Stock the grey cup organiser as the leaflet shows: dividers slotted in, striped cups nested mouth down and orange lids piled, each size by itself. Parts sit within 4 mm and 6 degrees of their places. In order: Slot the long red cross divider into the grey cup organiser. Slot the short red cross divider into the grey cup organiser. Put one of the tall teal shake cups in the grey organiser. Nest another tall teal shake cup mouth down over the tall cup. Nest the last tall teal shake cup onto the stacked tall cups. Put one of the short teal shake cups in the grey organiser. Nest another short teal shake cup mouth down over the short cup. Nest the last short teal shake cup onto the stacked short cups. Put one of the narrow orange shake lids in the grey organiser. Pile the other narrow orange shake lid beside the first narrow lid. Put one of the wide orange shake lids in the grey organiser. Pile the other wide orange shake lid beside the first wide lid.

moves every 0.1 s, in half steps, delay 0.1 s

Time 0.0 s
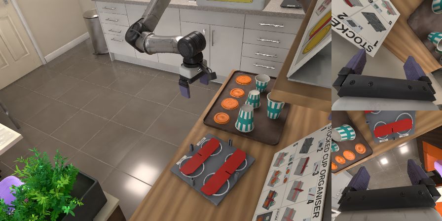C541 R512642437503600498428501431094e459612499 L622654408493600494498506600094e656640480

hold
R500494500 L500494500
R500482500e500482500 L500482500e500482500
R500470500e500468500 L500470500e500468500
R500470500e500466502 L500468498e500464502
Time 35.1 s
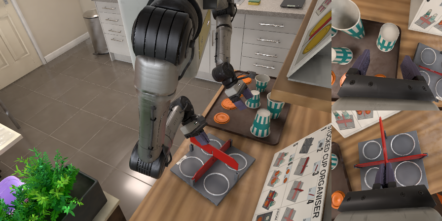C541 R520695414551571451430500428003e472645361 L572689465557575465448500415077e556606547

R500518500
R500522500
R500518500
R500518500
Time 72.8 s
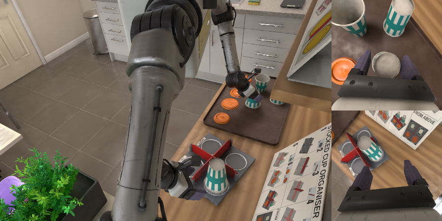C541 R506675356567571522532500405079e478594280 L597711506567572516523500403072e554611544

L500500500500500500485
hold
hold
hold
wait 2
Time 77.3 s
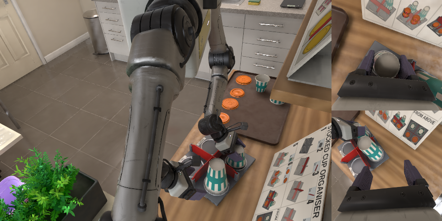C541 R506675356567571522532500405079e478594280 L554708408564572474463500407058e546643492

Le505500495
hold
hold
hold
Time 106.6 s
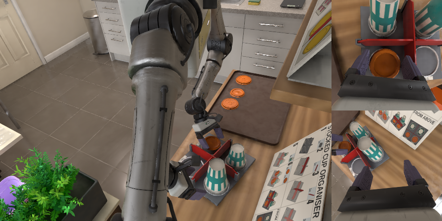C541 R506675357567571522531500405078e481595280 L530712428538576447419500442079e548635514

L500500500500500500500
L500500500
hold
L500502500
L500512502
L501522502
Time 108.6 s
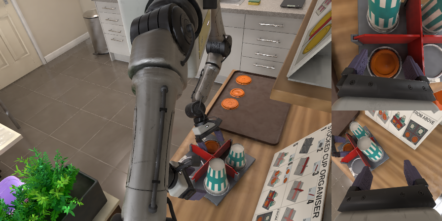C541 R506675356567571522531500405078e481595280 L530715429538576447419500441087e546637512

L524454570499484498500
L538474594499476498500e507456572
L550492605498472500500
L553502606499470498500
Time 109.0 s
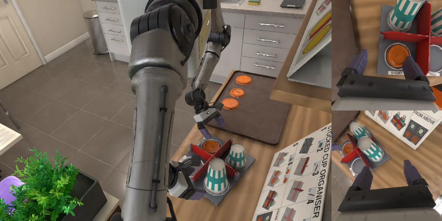C541 R506675357567571522531500405078e481595280 L535707444545575452427500432087e548630525

L553504608499470498500
L551504608500470498500
L555504609500470498500
L553504608500470498500e506456543
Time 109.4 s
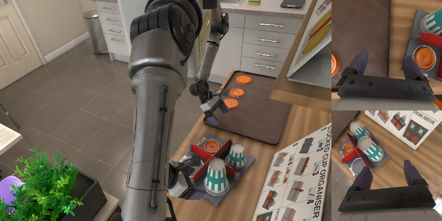C541 R506675356567571522531500405078e481595280 L547708470556574464446501416087e547618540

L551504608499470498500e507458537
L551504608499470498500
L551504610500470498500
L551504610500470498500
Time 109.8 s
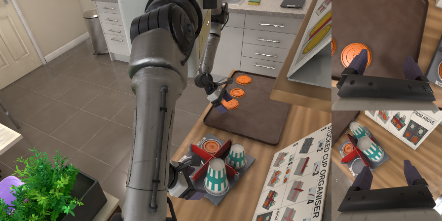C541 R506675356567571522531500405078e481595280 L556709489563573475462500407087e548611546

L553504608499470498500
L553504608499470498500
L549504607500472498500
L548504605500472498500e509474515
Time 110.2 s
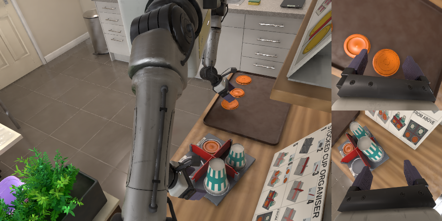C541 R506675356567571522531500405078e481595280 L567710512568572488483500401087e547604551

L543506598500474500500
L534514570500480500500
L520520544500488500500
L508516517
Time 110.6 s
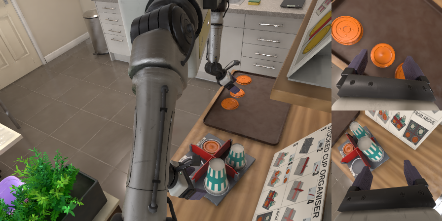C541 R506675357567571522531500405078e481595280 L575712530570572499499500400087e548600553

L503506505
hold
hold
hold
hold
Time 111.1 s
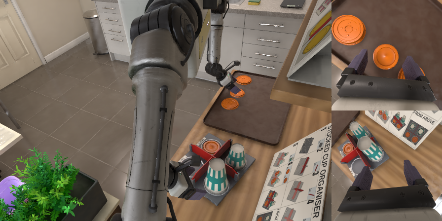C541 R506675356567571522531500405078e481595280 L576713531570572500500500400087e548601553

L509508498
L517516496
L526520496
L524522496
L517520498
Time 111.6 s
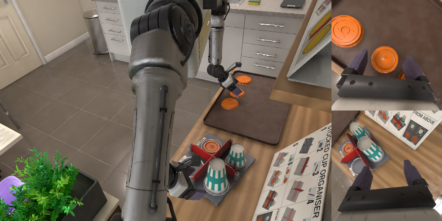C541 R506675356567571522531500405078e481595280 L579716531570572500500500400087e549604551

L509518498
L504514501
L502514500
hold
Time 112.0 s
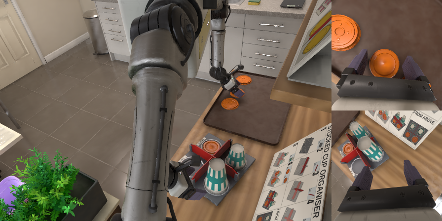C541 R506675356567571522531500405078e481595280 L581720530570572500500500400087e549607549

L500504500
hold
L500500502500498500488
hold
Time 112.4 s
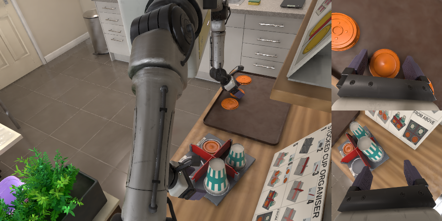C541 R506675357567571522531500405078e481595280 L581721530570572500500500400087e549608548

L500500498500500500500
hold
hold
hold
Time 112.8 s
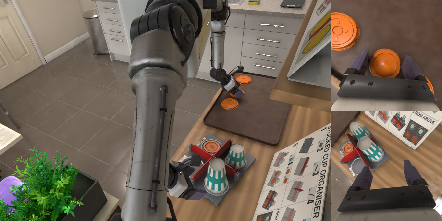C541 R506675356567571522531500405078e481595280 L581721530570572500500500400082e549608548

L500500502500500500493
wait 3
L499476496
L493452486500504500500
L481442460500512500500
L465448427500518500500
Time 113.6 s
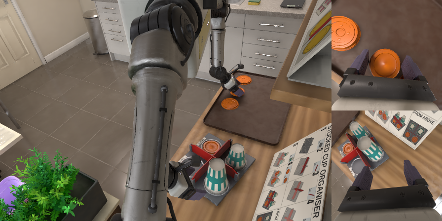C541 R506675356567571522531500405078e481595280 L581716529569572500499500400082e549604551

L452462403500524500500e503492503
L446474396499526498500e502510492
L447482392499528498500
L445488391500528500500
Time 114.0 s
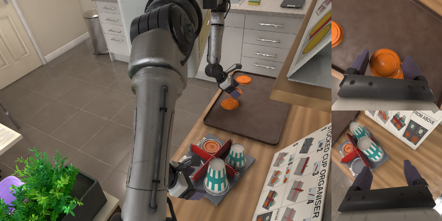C541 R506675356567571522531500405078e481595280 L572708512569572489484500401082e550601552

L447492392500528500500
L447492394500528500500
L445492393500528500500
L446492396498528500500e502540468
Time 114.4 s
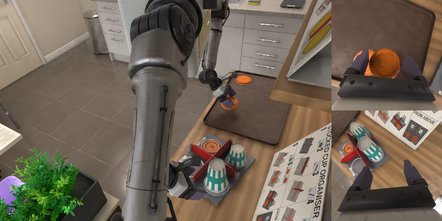C541 R506675356567571522531500405078e481595280 L560705487565572475463501407082e548610546

L447492394498528501500e504542462
L447490394500528500500e500544459
L444490395500528500500e497544456
L444492395500528500500e498546452
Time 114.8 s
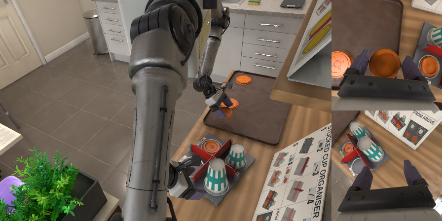C541 R506675356567571522531500405078e481595280 L550704468559572463447500415082e548617540

L446492396500528502500e497546446
L444492395500526502500e496546441
L444492395500526500500e497544437
L447496400500526500500
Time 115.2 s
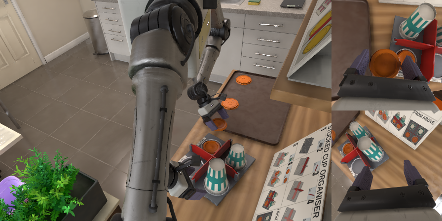C541 R506675356567571522531500405078e481595280 L539702446551572453431500427082e548626529

L461518424500520500500
L475540452500514500500
L486550480
L495546495
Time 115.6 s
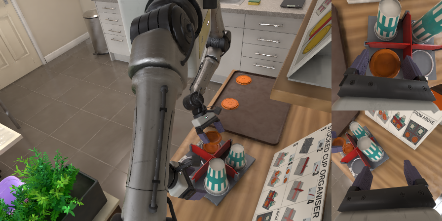C541 R506675356567571522531500405078e481595280 L530705429544572446422501438082e546634517

L500528500
L500510502500500502500
hold
L501500502
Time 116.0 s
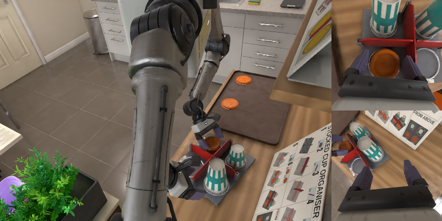C541 R506675356567571522531500405078e481595280 L530712428543572445421500439082e545636514

hold
hold
L500512500
L500522502
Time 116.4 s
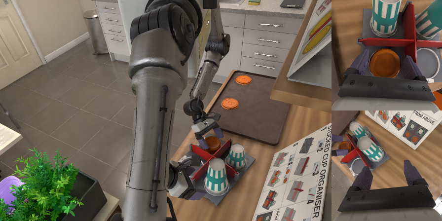C541 R506675357567571522531500405078e481595280 L530712429543572445421500439082e545636514

L500522500
L500518500
L500516500
L500514500500500500510
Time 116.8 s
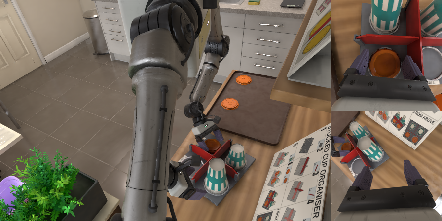C541 R506675356567571522531500405078e481595280 L530716429543572445421500439082e544637513

L500508500500500500505
L500502500
hold
hold
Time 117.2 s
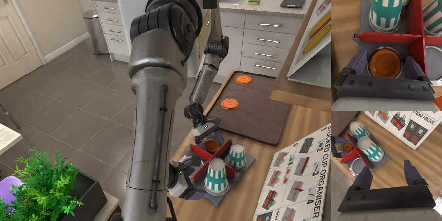C541 R506675356567571522531500405078e481595280 L530718429543572445421500439092e543637512

hold
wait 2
L497478503
L497456514500498500507
L506446541500490500500e511476546
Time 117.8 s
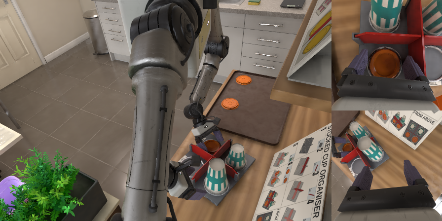C541 R506675356567571522531500405078e481595280 L530716429543572445421500439087e544637513

L520454569500480500500e508468560
L535474591500472500500e502462566
L542494603500466502500e496460563
L549504607500462500500
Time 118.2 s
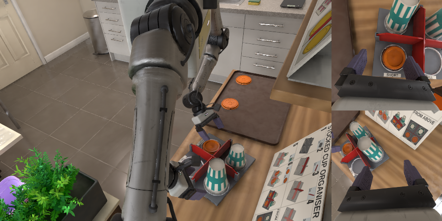C541 R506675357567571522531500405078e481595280 L534707444550572452431500427094e545629528

L549506607502462500500
L547506609502462500500
L547506609501462502500
L547506609500462502500e502462542
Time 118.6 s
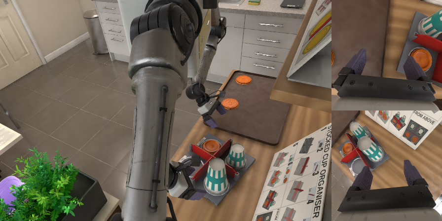C541 R506675356567571522531500405078e481595280 L543708464559573466450500413094e544623536

L549506609500462500500e505462536
L547506609502462500500e504464534
L545506608502464500500e502464532
L542508603502466500500e503468528
